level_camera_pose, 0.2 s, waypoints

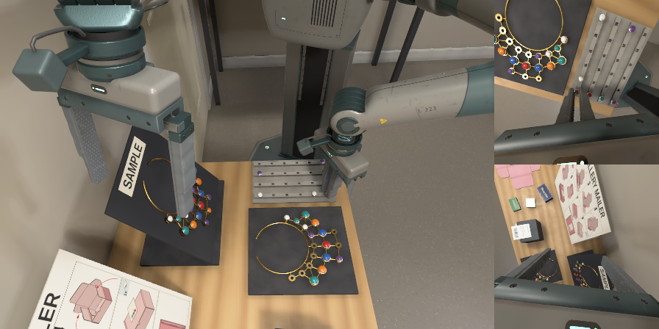R -160 345 236, -10 97 -22, -92 0 40, 128. L 169 669 436, 0 100 0, -44 0 90, 11. Base. Camera 697, -4 79 62, 100 5 0
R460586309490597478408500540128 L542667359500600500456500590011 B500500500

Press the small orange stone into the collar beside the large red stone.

L542664352500600500456500590000
